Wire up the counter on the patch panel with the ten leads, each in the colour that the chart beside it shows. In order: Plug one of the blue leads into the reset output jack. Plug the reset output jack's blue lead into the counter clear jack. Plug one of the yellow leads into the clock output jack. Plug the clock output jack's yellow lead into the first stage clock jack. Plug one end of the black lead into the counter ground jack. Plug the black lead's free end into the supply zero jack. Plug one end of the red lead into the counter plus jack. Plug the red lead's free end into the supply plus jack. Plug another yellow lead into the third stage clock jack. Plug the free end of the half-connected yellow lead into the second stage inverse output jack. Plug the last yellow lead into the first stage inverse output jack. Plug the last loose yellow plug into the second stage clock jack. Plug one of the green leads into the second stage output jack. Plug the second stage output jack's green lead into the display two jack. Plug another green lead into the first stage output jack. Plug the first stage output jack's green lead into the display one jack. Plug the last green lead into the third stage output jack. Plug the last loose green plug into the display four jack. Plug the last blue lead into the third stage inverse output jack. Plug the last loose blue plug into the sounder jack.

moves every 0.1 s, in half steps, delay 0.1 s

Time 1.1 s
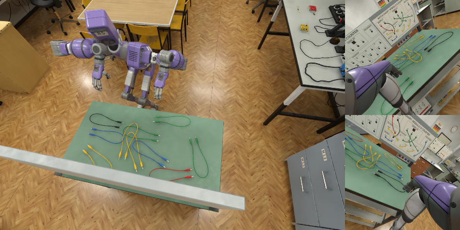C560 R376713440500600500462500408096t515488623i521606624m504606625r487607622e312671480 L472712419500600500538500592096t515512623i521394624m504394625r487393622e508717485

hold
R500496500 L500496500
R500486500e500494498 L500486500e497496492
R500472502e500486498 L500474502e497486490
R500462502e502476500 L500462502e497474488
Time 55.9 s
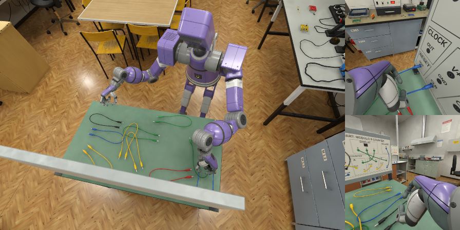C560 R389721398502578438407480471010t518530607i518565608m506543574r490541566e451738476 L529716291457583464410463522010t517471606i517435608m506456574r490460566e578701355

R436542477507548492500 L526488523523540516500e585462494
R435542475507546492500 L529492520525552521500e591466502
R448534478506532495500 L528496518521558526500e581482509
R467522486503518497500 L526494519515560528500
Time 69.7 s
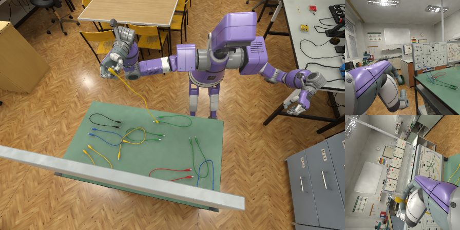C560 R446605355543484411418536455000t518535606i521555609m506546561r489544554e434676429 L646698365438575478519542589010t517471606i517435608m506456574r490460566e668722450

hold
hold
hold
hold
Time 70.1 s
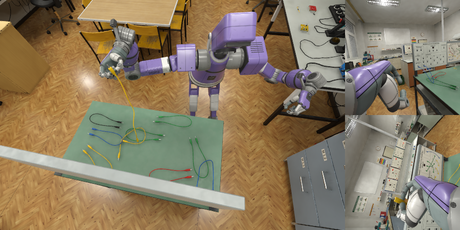C560 R446605354543484411418536455000t517535606i522555609m506546562r489544555e434676429 L646698365438575478519542589010t517471606i517435608m506456574r490460566e668722450

Rt503511494
hold
hold
hold
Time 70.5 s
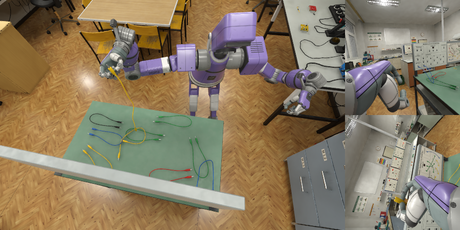C560 R446605354543484411418536455000t518535606i522555609m506546562r489544555e434676429 L646698365438575478519542589010t517471606i517435608m506456574r490460566e668722450

hold
hold
hold
hold
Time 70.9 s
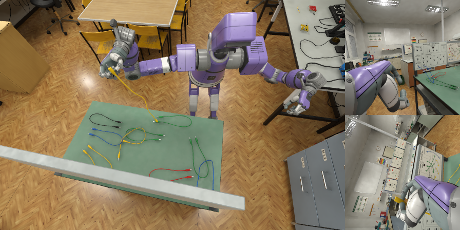C560 R446605354543484411418536455001t518535606i522555609m506546562r489544555e434676429 L646698365438575478519542589010t517471606i517435608m506456574r490460566e668722450

hold
hold
hold
hold
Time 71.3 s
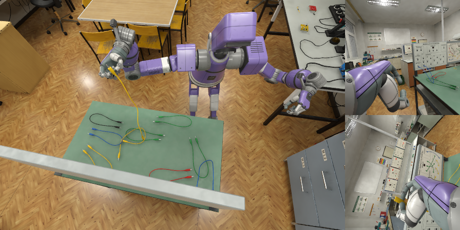C560 R446605354543484411418536455001t518535606i522555609m506546562r489544555e434676429 L646698365438575478519542589010t517471606i517435608m506456574r490460566e668722450

hold
Rt503511494i499488492m500499501
hold
hold
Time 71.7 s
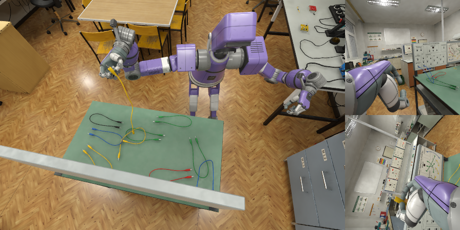C560 R446605354543484411418536455000t519535606i521555608m506545563r489544555e434676429 L646698365438575478519542589010t517471606i517435608m506456574r490460566e668722450

Ri501489493
hold
hold
Ri502490494
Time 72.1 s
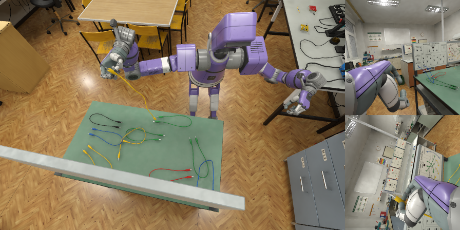C560 R446605354543484411418536455000t520535606i519555608m506545563r489544555e434676429 L646698365438575478519542589010t517471606i517435608m506456574r490460566e668722450

hold
hold
hold
hold
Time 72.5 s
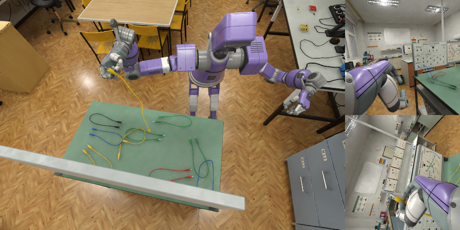C560 R446605354543484411418536455000t520535606i519555608m506545563r489544555e434676429 L646698365438575478519542589010t517471606i517435608m506456574r490460566e668722450

hold
hold
hold
hold
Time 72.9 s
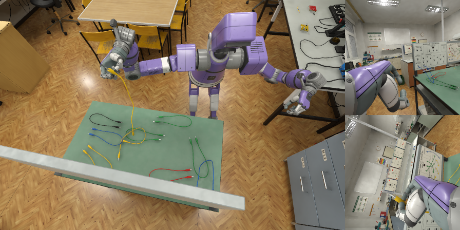C560 R446605354543484411418536455000t520535606i519555608m506545563r489544555e434676429 L646698365438575478519542589010t517471606i517435608m506456574r490460566e668722450

hold
hold
hold
hold
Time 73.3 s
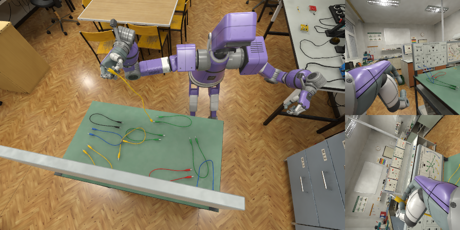C560 R446605354543484411418536455000t520535606i519555608m506545563r489544555e434676429 L646698365438575478519542589010t517471606i517435608m506456574r490460566e668722450

hold
hold
hold
hold
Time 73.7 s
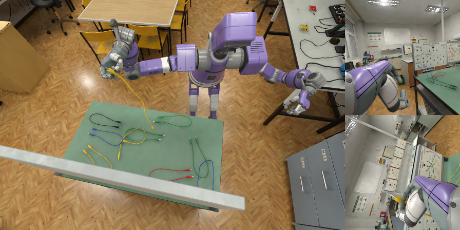C560 R446605354543484411418536455000t520535606i519555608m506545563r489544555e434676429 L646698365438575478519542589010t517471606i517435608m506456574r490460566e668722450

hold
hold
hold
hold
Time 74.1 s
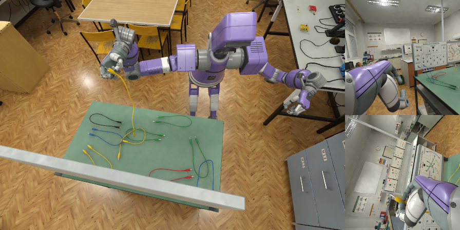C560 R446605354543484411418536455000t520535606i519555608m506545563r489544555e434676429 L646698365438575478519542589010t517471606i517435608m506456574r490460566e668722450

hold
hold
Rt500511495
Re502506486
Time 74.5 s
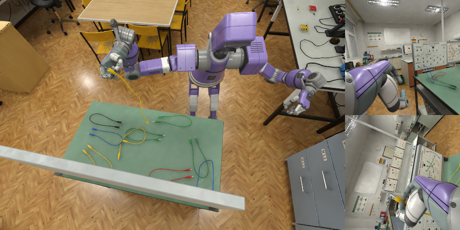C560 R446605354543484411418536455000t520535606i519555608m506545563r489544555e434676429 L646698365438575478519542589010t517471606i517435608m506456574r490460566e668722450

Re504506476
Re506510468
Re508512462
Re510512458
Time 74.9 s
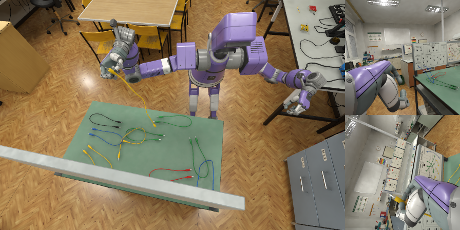C560 R446605355543484411418536455000t519535606i519555608m506545563r489544555e435677425 L646698365438575478519542589010t517471606i517435608m506456574r490460566e668722450

Re512508456
R508502494e510508466
R522508484e506506482
R542514470e506504484
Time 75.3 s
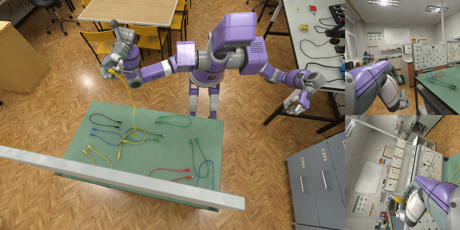C560 R447606354543484411418535455000t519535606i519555608m506545563r489544555e438679416 L646698365438575478519542589010t517471606i517435608m506456574r490460566e668722449

R558520456
R576526439
R589532427
R587544427502502496500
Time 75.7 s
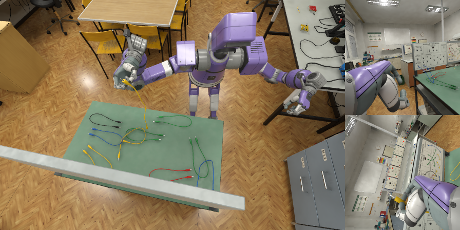C560 R460611343542484411418536455000t519535606i519555608m506545563r489544555e439680412 L646698365438575478519542589010t517471606i517435608m506456574r490460566e668722449

R567560435504504488500e528528448
R522580460508506474500e524552470
R470600486514508456500
R444610506520508446500t500512493i502488492
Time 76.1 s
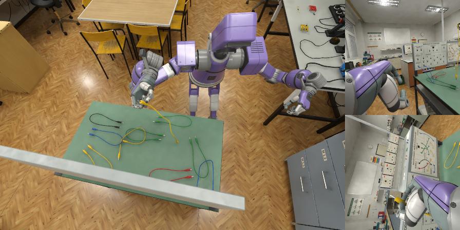C560 R470625332537483409423549460000t519535606i519555608m506545563r489544555e444686404 L646698365438575478519542589010t517471606i517435608m506456574r490460566e668722450

R452616512526502442500t501515492i503486491
R486616504530494446500t501517490i503484489e520566516
R526616492534488450500t502519488i502482486e522554508
R562604484534482460500t503521487i504480485e526542492
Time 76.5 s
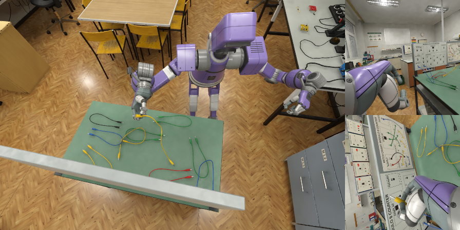C560 R463650333531487406450582472000t518535606i519555608m506545563r489544555e447702408 L646698365438575478519542588010t517471606i517435608m506456574r490460566e668722449

R590586477530478470500t503523485i505479483
R604566473526478480500
R614554471524476486500t503521486i505480484e546516446
R616546469520476492500t503522486i505479484e567522429
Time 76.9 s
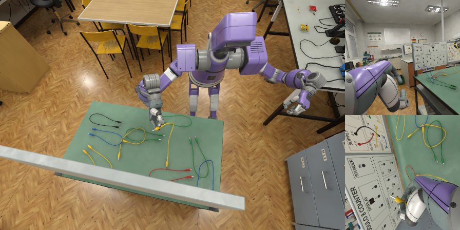C560 R483668329544500410471595486000t518536606i519555608m506545563r489544555e454710404 L646698365438575478519542589010t517471606i517435608m506456574r490460566e668722450

R620542465518474494500t503521486i505480484m500500499e579522425
R618538461516476498500t502517490i504483488m500501499r500500499e573512435
R618538455516476502500t502513493i503487492m500501498
R614540447514476504500t502511493i503488492
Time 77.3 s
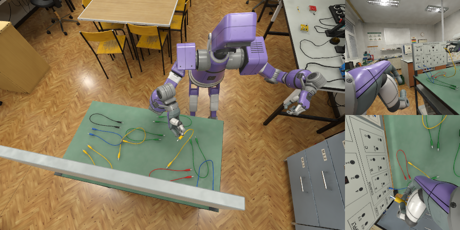C560 R509677322559509420476597494000t518535606i519555609m506545562r489544555e469714390 L646698365438575478519542589010t517471606i517435608m506456574r490460566e668722449

R606542439512478506500t502514492i503486491m500499500
R595548427510480508500t502516490i504484488r500500501
R583552417506482508500t502519489i504482487
R569554411504486508500t502521487i505480485m500500501e558492470
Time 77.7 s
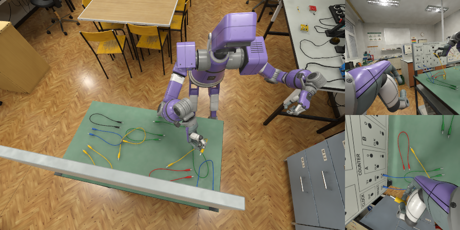C560 R532687309570519432472596498000t519535606i519555608m506545562r489544555e482712380 L646698365438575478519542589010t517471606i517435608m506456574r490460566e668722449

R555554408504488508500t502523485i505478483
R541550414504490506500t503523485
R527544424502494504500
R515536434500496504500
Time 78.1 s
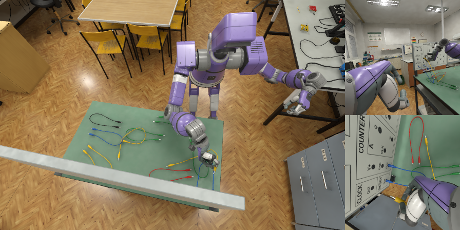C560 R545698291575525439467594498000t518536606i519555609m506545562r489544555e493709374 L646698365438575478519542589010t517471606i517435608m506456574r490460566e668722450

R510532442
R504524446500500502500e514474484
R494512450e506466484
R488500460
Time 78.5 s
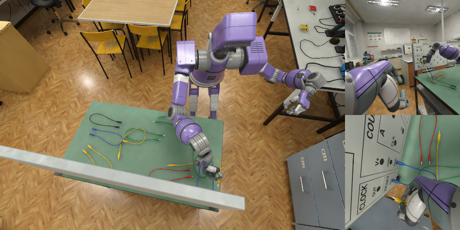C560 R548704279576527441465594498000t518536606i519555609m506545562r489544555e499704370 L646698365438575478519542589010t517471606i517435608m506456574r490460566e668722450

R488498472
R492500484t503521486i505480484
R496500490t502517489i504483487m500501499r500500499
Rt501513493i503487491m500501498
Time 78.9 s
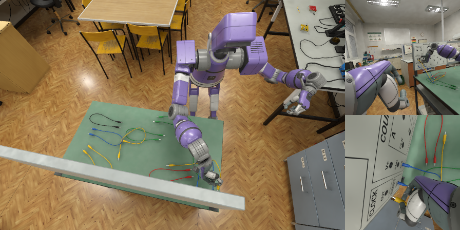C560 R546704274576527441465594498000t519536606i519555609m506545562r489544555e500699368 L646698365438575478519542589010t517471606i517435608m506456574r490460566e668722450

Rt501510494i503489493m500500499
hold
R498500500m500500501r500500501
hold
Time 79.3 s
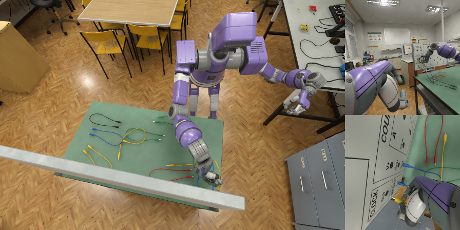C560 R546704273576527441465594498000t518535606i519555609m506545561r489544555e501698368 L646698365438575478519542589010t517471606i517435608m506456574r490460566e668722450

hold
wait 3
R498498498506500500500
R496496496512498498500
R496496496514498498500
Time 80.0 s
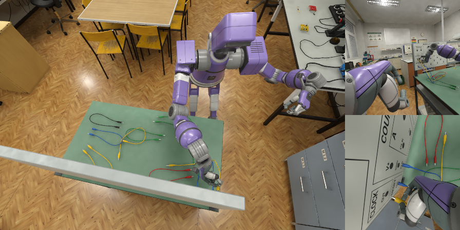C560 R545704273576528441465594500000t518535606i519555609m506546562r489544556e501698367 L646698365438575478519542589010t517471606i517435608m506456574r490460566e668722450

R496498496512498498500
R496498494
R496498492
R496500492
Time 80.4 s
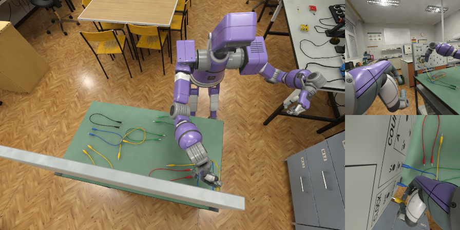C560 R545703272577531444467594506000t518535606i519555609m506546562r489544556e503692365 L646698365438575478519542589010t517471606i517435608m506456574r490460566e668722450

R496500494
R496498494
R494498494500502500500
hold
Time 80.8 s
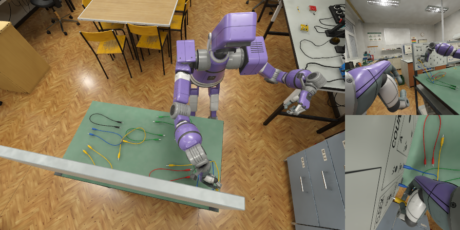C560 R544703270577531444467594507000t518535606i519555609m506546562r489544556e503690365 L646698365438575478519542589010t517471606i517435608m506456574r490460566e668722450

hold
hold
R494498494496506502500
R492498490494512502500t502513493i503487491
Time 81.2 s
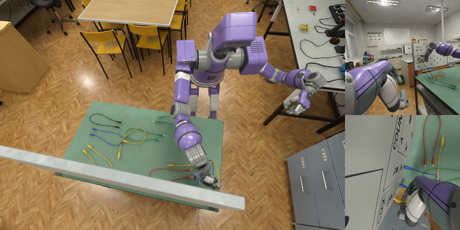C560 R543703270576531444466594507000t518535606i519555609m506546562r489544556e503690365 L646698365438575478519542589010t517471606i517435608m506456574r490460566e668722450

R494498486494512500500t502516491i504485489
R494500482494512500500t502518489i504483487
Rt503520487i505481485
Rt504522486i505479483
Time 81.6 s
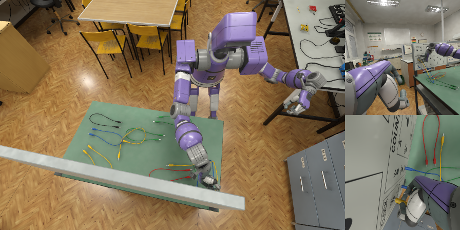C560 R542703268571529436466594506000t517535606i519555609m506546562r489544556e503692365 L646698365438575477519542588010t517471606i517435608m506456574r490460566e668722450

Rt504523485i505478482
hold
R498500494
hold
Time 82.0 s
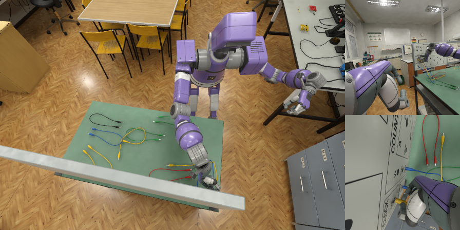C560 R542703268571529436466594506000t517535606i519556609m506546562r489544556e503692365 L646698365438575478519542588010t517471606i517435608m506456574r490460566e668722450

R500500496t503515492i503485490
R500500500t500503499i500497499
R502500506t500499500i500501500
R506500516t500498500i500502500
R508500522t500497500i500502500
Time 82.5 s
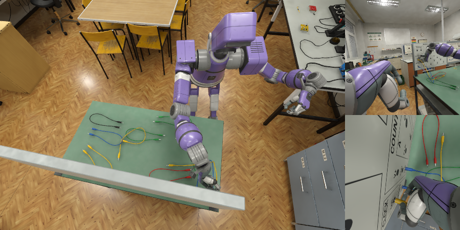C560 R542703268571529436466594505001t517535606i518556609m506546562r489544556e503693366 L646698365438575478519542589010t517471606i517435608m506456574r490460566e668722449

R506500520t500497500i500502500
R502502512t500496500i499506499m500499503r500499503
Rt500499500m500499506r500499505
Ri499503499r500499505
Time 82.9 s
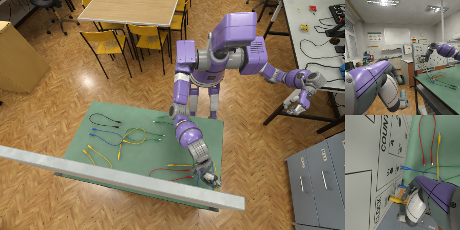C560 R543703272571529436466594505006t517531606i518559609m506545563r489544556e501696367 L646698365438575478519542589010t517471606i517435608m506456574r490460566e668722450

Ri500497500m500499510r501497508
Rt501505500i501495500
Ri501495500
Ri501494500
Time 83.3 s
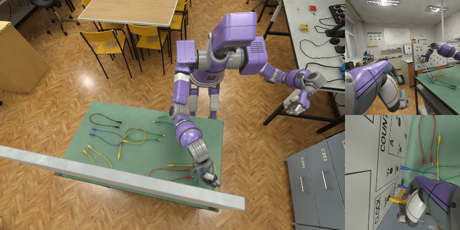C560 R543703272571529436466594505005t517532606i518560608m506543573r490540565e501696367 L646698365438575478519542589010t517471606i517435608m506456574r490460566e668722450

Rt500502500i501495500
Rt500502500i501495500
Ri500496499
Rt500499499i500498498
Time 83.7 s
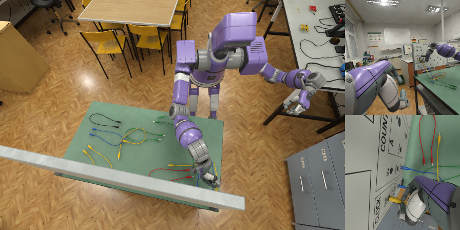C560 R543703272571529436466594505000t518536607i519554609m506544575r490540566e501696367 L646698365438575478519542589010t517471606i517435608m506456574r490460566e668722450

Rt500507496i501491495m500500497r500501498
Rt502514492i503486491r500500497
Rt502517491i504484490m500500497
R500498496t502517490i504484489m500500497r500500497
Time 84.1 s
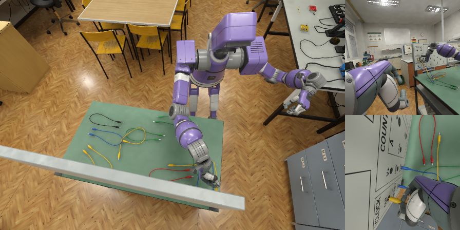C560 R543703272571529436466594505000t518536606i519552608m506544572r490540564e501696367 L646698365438575478519542589010t517471606i517435608m506456574r490460566e668722450

R498498488t502514492i503486491m500500497r500500497
R496498482m500500497
R494500478498500500500t502515491i503485489m500500497r500500497
R492500476t503517491i504483488m500500497
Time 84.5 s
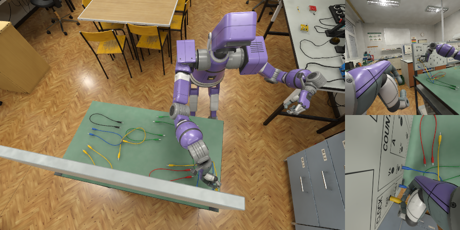C560 R543703271571529436466594505000t517537606i519552608m507544569r490540561e502695366 L646698365438575477519542588010t517471606i517435608m506456574r490460566e668722450

R492500476m500500497r500501497
R492500474m500500497
Rm500500497r500501498
hold
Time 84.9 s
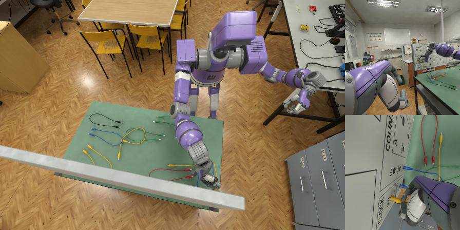C560 R543703270572529437466594505000t516538605i519553608m507544565r490541557e503693366 L646697366438575477519543588010t517471606i517435608m506456574r490460566e668722450

hold
R496500488t504516491m500501499r499501499 L492506488504498502500
R500500498500502500500t503512494i503487491m500501501r499501501 L480510482506496502500
R502500500t502502499i501499496m500500506r500499505 L464516468512492502500
Rt501494502i499510499 L452522456520488504500
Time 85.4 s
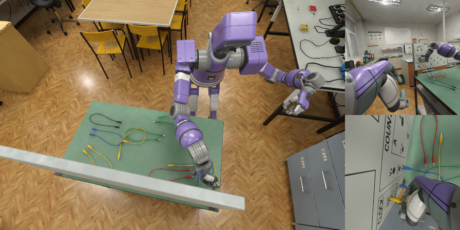C560 R543703270571529436466594505000t516537605i519553609m507545563r490542556e502695366 L645698364438575478518541590010t517471606i517435608m506456574r490460566e668722450

Rt501491503i499512500m499499509r500499506 L438528441528482506500
R500502500t501490503i498512501r500499506 L425534431534478506500
R496500510t500495500i499505501m500500502 L423534429534476502500
R490498520t500499499i500501500m500500502 L429530435532476500500e535434432
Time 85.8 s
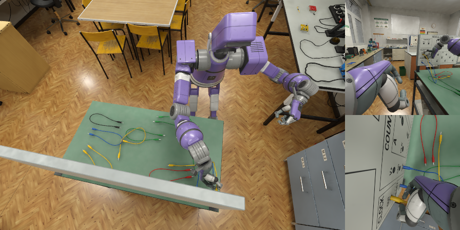C560 R544703270571529436466594505009t518530608i518564608m506543572r490540564e502695366 L632704352437576486506523597010t517471606i517435608m506456574r490460566e674715444

R486492532i500499500 L429530437528474498500e523442418
R482490546t500501499e462528518 L431532437522474494500e491486402
R474488560500496500500 L429532437518474490500e453534388
R457490578494484498500 L419532431510472486500e427554383
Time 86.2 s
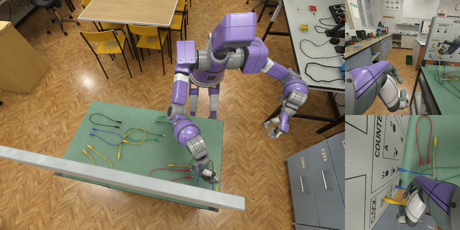C560 R541701277571529436466594506010t518529607i518565608m506543574r490540566e497700369 L617711339440580492489502599010t517471606i517435608m506456574r490460566e678705427

R439494592488470496500 L409536425500470482500
R427496599480458496500 L409536427492474482500
R423496601470448498500 L413534429486478484500
R429496591460446500500 L432528445486484488500
